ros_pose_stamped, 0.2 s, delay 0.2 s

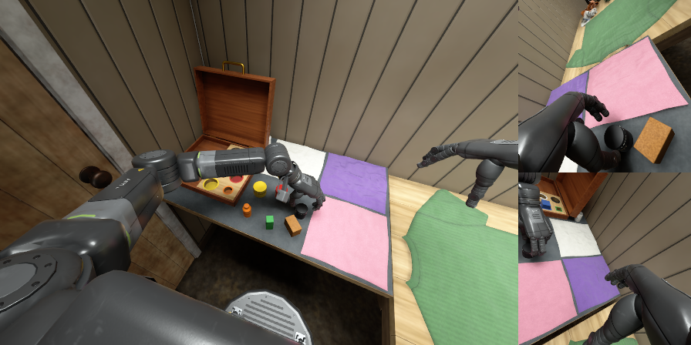R 451 -300 1101, 0 0 -100, 82 57 0, 96, tips 15 -12 123, 21 106 124, 4 106 125, -13 107 122, -28 104 102. L 430 -18 888, 0 -1 -100, -22 98 -1, 57, tips 15 -11 124, 24 -83 125, 6 -83 125, -10 -40 66, -22 -39 59. Base. Head 18 48. Camera 73 23 1430, 62 21 -75, 31 -95 -1
right_pose: {position: {x: 0.4511, y: -0.2996, z: 1.1012}, orientation: {x: 0.463, y: 0.886, z: 0.000, w: 0.000}}
right_gripper: {position: 0.0960}
right_thumb: {thumb_x: 0.0150, thumb_y: -0.0121, thumb_z: 0.1230}
right_index: {index_x: 0.0211, index_y: 0.1057, index_z: 0.1242}
right_middle: {middle_x: 0.0040, middle_y: 0.1063, middle_z: 0.1253}
right_ring: {ring_x: -0.0125, ring_y: 0.1067, ring_z: 0.1216}
right_little: {little_x: -0.0281, little_y: 0.1044, little_z: 0.1022}
left_pose: {position: {x: 0.4302, y: -0.0182, z: 0.8880}, orientation: {x: -0.110, y: 0.994, z: -0.003, w: 0.001}}
left_gripper: {position: 0.0571}
left_thumb: {thumb_x: 0.0146, thumb_y: -0.0110, thumb_z: 0.1242}
left_index: {index_x: 0.0238, index_y: -0.0830, index_z: 0.1253}
left_middle: {middle_x: 0.0063, middle_y: -0.0834, middle_z: 0.1254}
left_ring: {ring_x: -0.0102, ring_y: -0.0401, ring_z: 0.0656}
left_little: {little_x: -0.0218, little_y: -0.0395, little_z: 0.0593}
base: {forward: 0.0000, left: 0.0000, turn_left: 0.000}
head: {pan: 0.316, tilt: 0.839}

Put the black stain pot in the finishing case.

right_pose: {position: {x: 0.4510, y: -0.2997, z: 1.1012}, orientation: {x: 0.463, y: 0.886, z: 0.000, w: 0.000}}
right_thumb: {thumb_x: 0.0149, thumb_y: -0.0120, thumb_z: 0.1231}
right_index: {index_x: 0.0211, index_y: 0.1056, index_z: 0.1243}
right_ring: {ring_x: -0.0126, ring_y: 0.1067, ring_z: 0.1216}
left_pose: {position: {x: 0.4311, y: -0.0180, z: 0.8645}, orientation: {x: -0.110, y: 0.994, z: -0.002, w: 0.001}}
left_gripper: {position: 0.0573}
left_thumb: {thumb_x: 0.0147, thumb_y: -0.0112, thumb_z: 0.1243}
left_index: {index_x: 0.0237, index_y: -0.0831, index_z: 0.1253}
left_middle: {middle_x: 0.0062, middle_y: -0.0835, middle_z: 0.1254}
left_ring: {ring_x: -0.0103, ring_y: -0.0400, ring_z: 0.0656}
left_little: {little_x: -0.0215, little_y: -0.0395, little_z: 0.0594}
